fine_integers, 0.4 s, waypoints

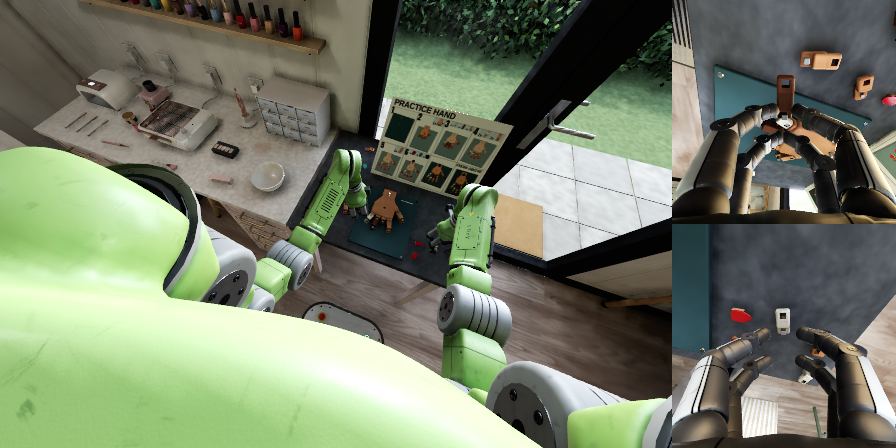R 487 -210 49, -13 -5 -99, 36 -93 0, 27, tips 19 -22 146, 18 22 146, -18 21 146, -18 -22 146. L 509 94 72, 8 -25 -97, 94 34 -1, 12, tips 19 15 146, 18 -13 146, -18 -5 146, -18 4 147. Base. Camera 91 24 794, 41 17 -90, 38 -93 0
48746,-20979,4926,30591,5669,-2102,2733,1852,-2183,14637,1842,2150,14611,-1842,2110,14610,-1842,-2185,14621,50878,9424,7162,16787,23921,-2317,1173,1857,1451,14574,1842,-1322,14556,-1842,-541,14634,-1842,417,14655,0,0,0

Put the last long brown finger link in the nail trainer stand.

48754,-20964,4922,30592,5669,-2105,2708,1852,-2189,14634,1842,2159,14606,-1842,2119,14604,-1842,-2197,14616,48616,4408,7525,26244,14077,-4249,48,1856,-609,13583,1842,1592,13042,-1842,2634,12638,-1842,-2711,12585,11,3,0
